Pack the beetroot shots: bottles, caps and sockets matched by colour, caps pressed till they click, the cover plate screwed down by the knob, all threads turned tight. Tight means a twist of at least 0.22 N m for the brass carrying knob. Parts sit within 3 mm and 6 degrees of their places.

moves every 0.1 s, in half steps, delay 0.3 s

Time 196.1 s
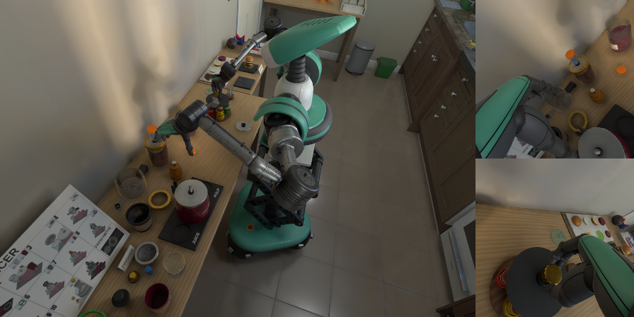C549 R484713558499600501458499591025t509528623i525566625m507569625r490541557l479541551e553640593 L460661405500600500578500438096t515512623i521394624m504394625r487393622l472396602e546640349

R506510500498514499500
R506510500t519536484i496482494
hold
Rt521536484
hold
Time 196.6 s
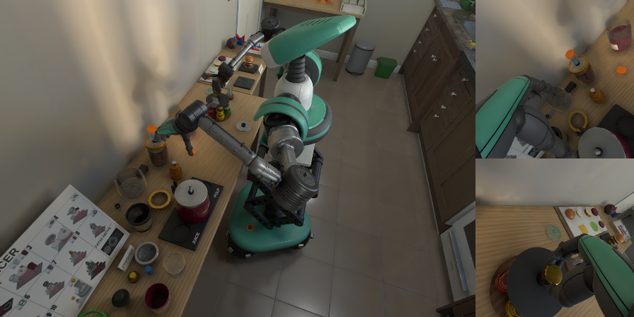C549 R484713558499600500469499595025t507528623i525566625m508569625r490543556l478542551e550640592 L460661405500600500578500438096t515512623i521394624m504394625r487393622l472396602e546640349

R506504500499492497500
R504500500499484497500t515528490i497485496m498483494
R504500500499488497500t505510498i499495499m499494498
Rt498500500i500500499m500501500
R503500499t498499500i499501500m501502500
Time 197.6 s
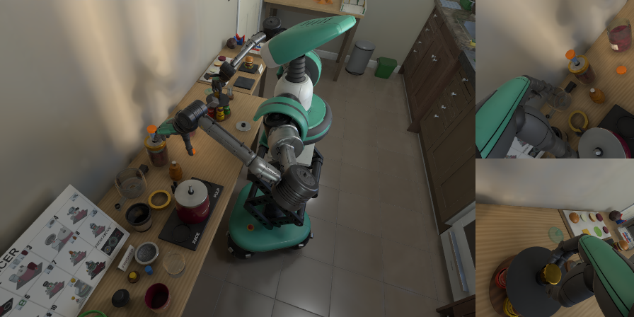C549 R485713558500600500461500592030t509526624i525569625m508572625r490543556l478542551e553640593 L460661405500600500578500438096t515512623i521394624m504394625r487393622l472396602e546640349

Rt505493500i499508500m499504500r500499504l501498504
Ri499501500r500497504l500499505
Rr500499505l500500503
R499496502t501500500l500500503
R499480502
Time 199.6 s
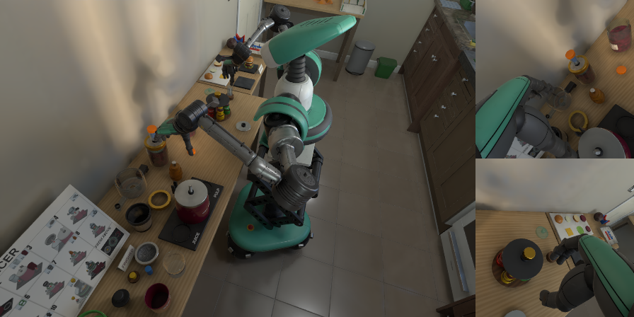C549 R500682543499600500461500592052t515513624i524580625m507581625r490540566l479539559e558624590 L460661405500600500578500438096t515512623i521394624m504394625r487393622l472396602e546640349

hold
hold
hold
R500500500
hold
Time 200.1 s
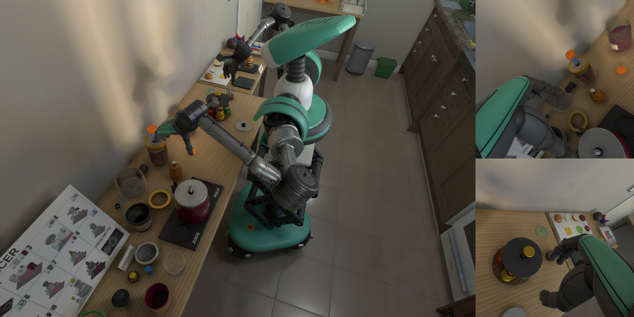C549 R501681542500600500461500592052t515513624i524580625m507581625r490540566l479539559e558623589 L460661406500600500578500438096t515512623i521394624m504394625r487393622l472396602e546640349

hold
hold
hold
hold
hold
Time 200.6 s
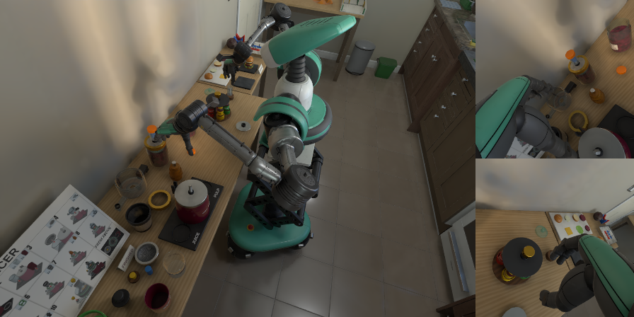C549 R501681542500600500461500592052t515513624i524580625m507581625r490540566l479539559e558623589 L460661406500600500578500438096t515512623i521394624m504394625r487393622l472396602e546640349

done
